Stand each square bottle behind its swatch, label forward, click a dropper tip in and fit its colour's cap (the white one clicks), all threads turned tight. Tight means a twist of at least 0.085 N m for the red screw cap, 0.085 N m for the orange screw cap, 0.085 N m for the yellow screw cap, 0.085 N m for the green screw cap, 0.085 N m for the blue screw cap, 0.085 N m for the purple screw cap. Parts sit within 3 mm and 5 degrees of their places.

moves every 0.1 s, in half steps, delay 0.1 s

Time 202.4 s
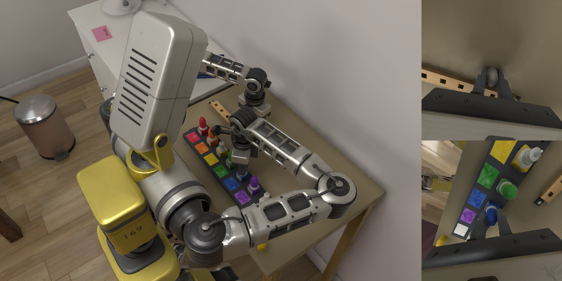C550 R511724409500600500524500597023e557675355 L523739466500600500566500425023e456672490

R500502500500526500500e500492500
R500502500500556500500
R500502500500584500500
R500502500500602500500
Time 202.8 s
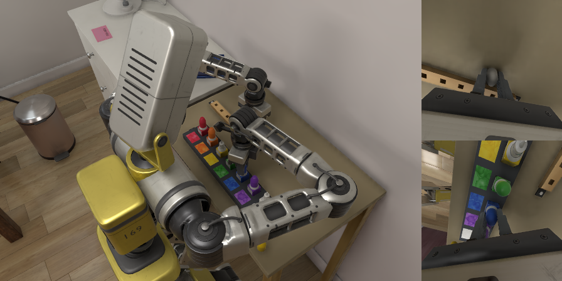C550 R511724409500600500550500587023e557674355 L523739466500600500566500425023e456672490

R500502500500612500500
R500502500500616500500
R500502500500616500500
R501502502500614500500
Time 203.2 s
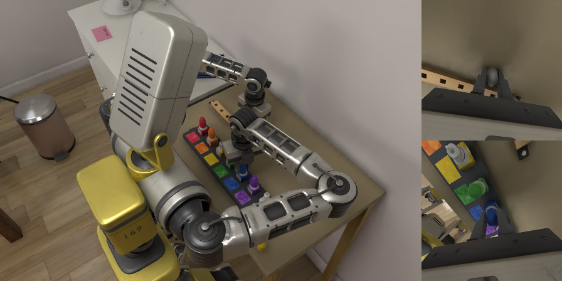C550 R511724409500600500598500522023e557674354 L523739466500600500566500425023e456672490

R501502502500614500500
R500502500500616500500
R500502500500616500500
R500502500500616500500
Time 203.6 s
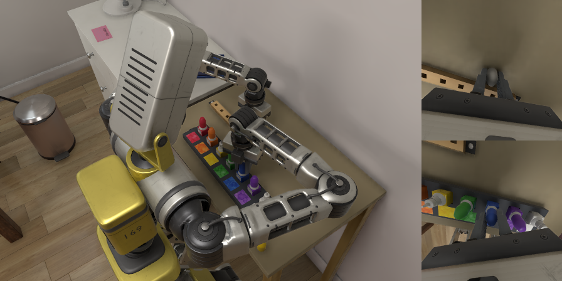C550 R511725409500600500581500441023e557674354 L523739466500600500566500425023e456672490

R500502500500616500500e501494502
R500502500500614500500
R500502500500614500500
R501502502500614500500
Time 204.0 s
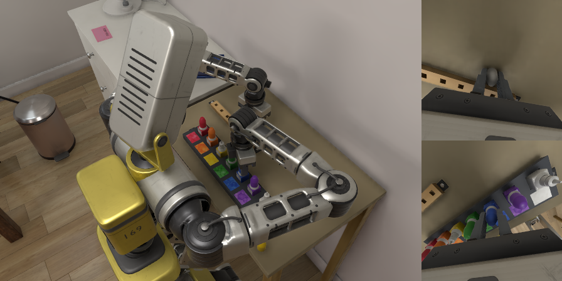C550 R511725409500600500509500400023e557673355 L523739466500600500566500425023e456672490

R501502502500604500500
R501502502500586500500
R501502502500554500500
R501502502500526500500
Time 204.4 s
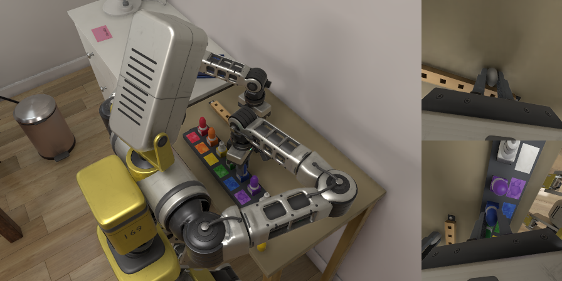C550 R511725409500600500445500417023e557673355 L523739466500600500566500425023e456672490

hold
hold
R501502502501494502500
R501502502501488502514
